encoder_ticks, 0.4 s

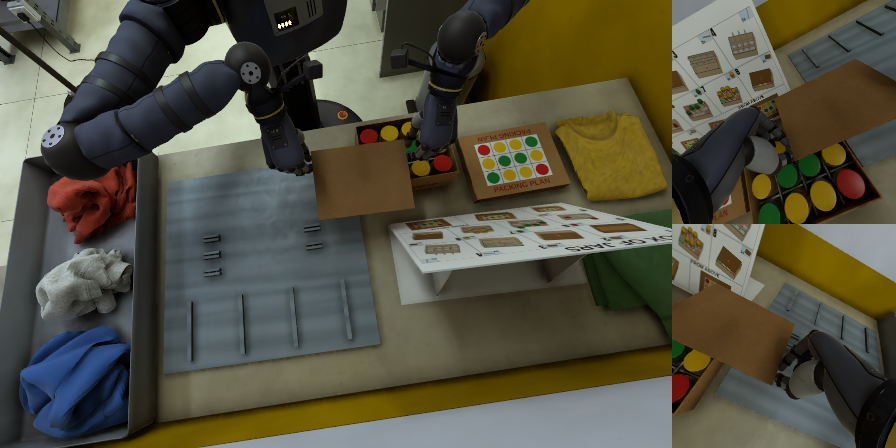R joints 90 51 -82 140 66 -94 113, 409 -129 137, -5 28 -96, 92 -35 -15, 0, tips 14 38 123, 16 57 125, 7 44 68, -10 41 60, -22 40 54. L joints 89 46 -83 115 78 -68 59, 487 77 134, -23 -19 -95, -93 33 16, 0, tips 14 -37 123, 16 -59 125, 6 -43 73, -10 -41 65, -22 -39 58. Torso joints 580. Base. Camera 729 -193 733, -27 8 -96, 47 88 -6
3077,2626,1119,3640,2797,983,3339,0,14,38,123,16,57,125,7,44,68,-10,41,60,-22,40,54,3065,2566,1101,3362,2935,1271,2714,0,14,-37,123,16,-59,125,6,-43,73,-10,-41,65,-22,-39,58,580,0,0,2048

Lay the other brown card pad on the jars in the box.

3092,2398,1106,3518,2815,940,3438,2,15,35,124,16,59,125,7,44,71,-10,41,64,-21,40,58,3062,2703,1115,3326,3048,1276,2523,0,16,-39,122,17,-55,124,6,-43,69,-10,-41,61,-21,-39,55,579,0,0,2048
